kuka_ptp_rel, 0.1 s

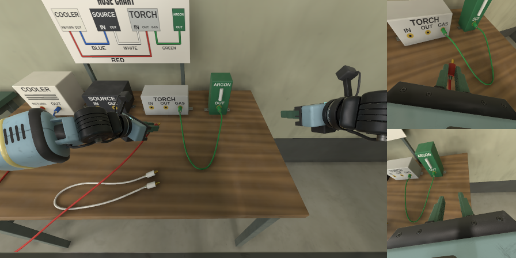R joints -17 118 29 131 -134 39 77, 515 -291 1078, 76 16 -64, 20 -98 0, 32. L joints 91 52 -83 115 -132 45 40, 556 145 981, 62 -45 -65, -58 -81 1, 16. Torso joints 463. Base. Head 0 46. Camera 158 0 1381, 69 0 -72, 0 -100 0

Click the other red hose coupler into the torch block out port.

L: PTP_REL {A1 -1.16, A2 -2.13, A3 1.03, A4 -1.60, A5 -3.65, A6 2.41, A7 4.31}
L: GRIP(0.4)
